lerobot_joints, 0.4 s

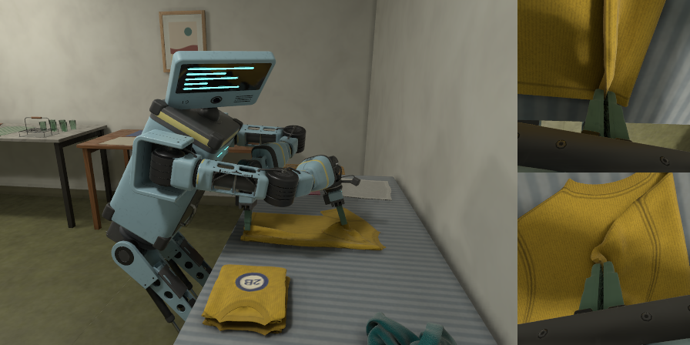R joints 109 -2 -86 66 58 -90 68, 606 37 827, 32 -14 -94, -2 -99 14, 3. L joints 118 9 -104 131 -108 70 -55, 264 -42 819, 0 -22 -97, 0 -97 22, 3. Torso joints 365. Base. Camera 497 -1236 1388, -15 95 -29, 99 16 -1
{"right_j1.pos": 108.7, "right_j2.pos": -2.4, "right_j3.pos": -86.2, "right_j4.pos": 65.8, "right_j5.pos": 57.7, "right_j6.pos": -89.6, "right_j7.pos": 68.0, "right_grip.pos": 3, "left_j1.pos": 118.2, "left_j2.pos": 8.6, "left_j3.pos": -103.9, "left_j4.pos": 130.7, "left_j5.pos": -108.3, "left_j6.pos": 69.8, "left_j7.pos": -54.9, "left_grip.pos": 3, "t1.pos": 365.2, "forward.pos": 0.0, "left.pos": 0.0, "turn_left.pos": 0.0}

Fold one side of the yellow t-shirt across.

{"right_j1.pos": 109.0, "right_j2.pos": -7.4, "right_j3.pos": -89.9, "right_j4.pos": 62.5, "right_j5.pos": 53.2, "right_j6.pos": -91.0, "right_j7.pos": 70.6, "right_grip.pos": 0, "left_j1.pos": 114.1, "left_j2.pos": 18.7, "left_j3.pos": -105.6, "left_j4.pos": 137.6, "left_j5.pos": -120.3, "left_j6.pos": 62.7, "left_j7.pos": -55.2, "left_grip.pos": 3, "t1.pos": 365.2, "forward.pos": 0.0, "left.pos": 0.0, "turn_left.pos": 0.0}
